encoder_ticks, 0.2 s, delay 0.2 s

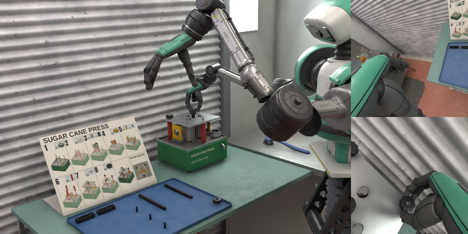R joints 32 54 10 60 36 -71 2, 483 -685 228, -1 0 -100, 84 -55 0, 24, tips 14 27 124, 24 67 126, 7 66 125, -9 40 63, -21 39 57. L joints 89 41 -44 95 62 -109 38, 504 207 526, 0 0 -100, -100 0 0, 96, tips 15 12 123, 21 -106 124, 4 -106 125, -13 -107 122, -28 -104 102. Torso joints 448. Base. Camera 404 1315 739, 8 -96 -26, -100 -8 -4
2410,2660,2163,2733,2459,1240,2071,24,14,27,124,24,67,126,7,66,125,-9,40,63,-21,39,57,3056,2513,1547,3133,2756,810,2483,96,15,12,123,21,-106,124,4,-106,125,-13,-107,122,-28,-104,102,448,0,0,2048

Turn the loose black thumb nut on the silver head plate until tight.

2556,2577,2037,2676,2079,1072,2665,10,17,42,120,22,59,124,6,59,123,-10,40,58,-21,40,54,3057,2512,1546,3132,2755,810,2483,96,15,12,123,21,-106,124,4,-106,125,-13,-107,122,-28,-104,102,448,0,0,2048
